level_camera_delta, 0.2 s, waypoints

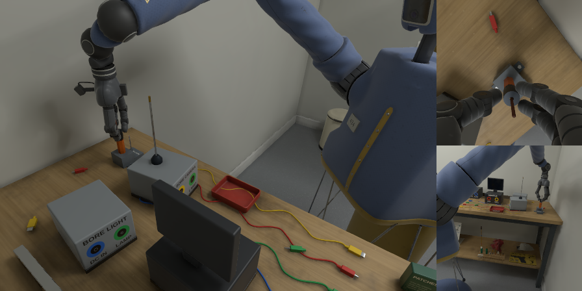R -298 427 717, 0 100 6, -12 -6 99, 21, tips 0 -22 176, 15 19 178, -15 24 178. Base. Camera 552, 2 55 84, 100 -3 0

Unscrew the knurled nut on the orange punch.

R498501500501559500501t500500500i500504500m500498500 B500500500
